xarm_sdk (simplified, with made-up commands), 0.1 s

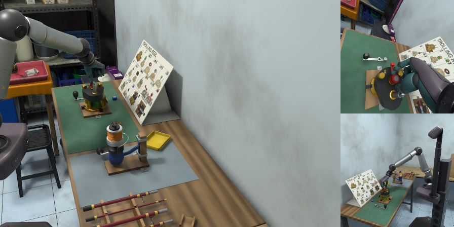R 366 434 142, -1 1 -100, 28 96 0, 9, tips -1 29 124, 30 62 126, 7 45 70, -10 42 62, -22 41 55. Base. Camera 639 -1053 794, 5 88 -48, 100 -5 3
arm.set_servo_cartesian([366.0, 434.4, 142.1, 179.7, -0.6, 163.7])
arm.set_gripper_position(80)
arm.move_thumb(-0.8, 29.0, 124.3)
arm.move_index(30.0, 61.6, 126.1)
arm.move_middle(6.9, 44.5, 69.6)
arm.move_ring(-9.8, 41.9, 62.0)
arm.move_little(-22.0, 40.8, 55.4)
base.move(0.0, 0.0, 0.0)

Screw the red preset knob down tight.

arm.set_servo_cartesian([365.9, 434.5, 142.1, 179.7, -0.6, 163.7])
arm.set_gripper_position(0)
arm.move_thumb(6.2, 41.0, 123.3)
arm.move_index(26.0, 50.6, 123.1)
arm.move_middle(6.9, 44.4, 68.7)
arm.move_ring(-9.8, 41.9, 62.2)
arm.move_little(-21.8, 40.8, 55.4)
